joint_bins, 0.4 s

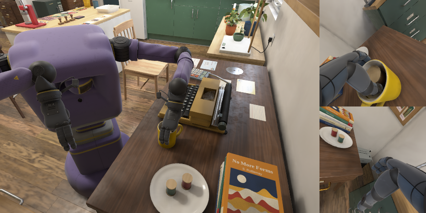R joints 111 21 -81 111 63 -98 86, 534 -35 943, 0 0 -100, 100 0 0, 83, tips 17 -11 104, 26 92 107, 7 92 107. L joints 89 68 -78 107 85 -56 -2, 561 306 817, -4 3 -100, -76 65 5, 53, tips 16 -10 106, 26 -79 106, 7 -79 106. Torso joints 184. Camera 1016 72 1372, -72 32 -62, 41 91 0

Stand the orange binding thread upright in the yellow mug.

128 128 128 128 128 128 128 255 128 128 128 128 128 128 128 128 128 130 128 130 129 130 125 129 181 128 135 128 128 130 128 128 130 128 128
